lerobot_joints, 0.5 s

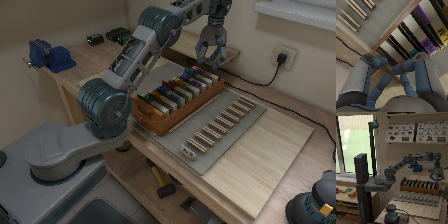R joints 28 -19 46 44 1 90 -91, 700 -162 142, 0 0 -100, 16 99 0, 55, tips 0 -27 157, 14 0 134, 0 47 162, -14 0 133. Torso joints 577. Base. Camera -105 -494 604, 63 42 -65, 57 -82 2
{"j1.pos": 28.1, "j2.pos": -18.5, "j3.pos": 46.0, "j4.pos": 43.5, "j5.pos": 0.7, "j6.pos": 90.3, "j7.pos": -91.2, "grip.pos": 34, "thumb_x.pos": 0.0, "thumb_y.pos": -26.8, "thumb_z.pos": 157.4, "index_x.pos": 13.8, "index_y.pos": 0.0, "index_z.pos": 133.7, "middle_x.pos": 0.0, "middle_y.pos": 47.1, "middle_z.pos": 162.3, "ring_x.pos": -13.7, "ring_y.pos": 0.0, "ring_z.pos": 133.5, "t1.pos": 576.8, "forward.pos": 0.0, "left.pos": 0.0, "turn_left.pos": 0.0}

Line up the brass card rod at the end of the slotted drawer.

{"j1.pos": 27.6, "j2.pos": -19.6, "j3.pos": 33.2, "j4.pos": 61.8, "j5.pos": 4.8, "j6.pos": 78.4, "j7.pos": -93.6, "grip.pos": 22, "thumb_x.pos": 0.0, "thumb_y.pos": -26.7, "thumb_z.pos": 157.3, "index_x.pos": 19.4, "index_y.pos": 0.0, "index_z.pos": 142.0, "middle_x.pos": 0.0, "middle_y.pos": 26.2, "middle_z.pos": 160.8, "ring_x.pos": -19.3, "ring_y.pos": 0.0, "ring_z.pos": 141.8, "t1.pos": 575.8, "forward.pos": 0.0, "left.pos": 0.0, "turn_left.pos": 0.0}
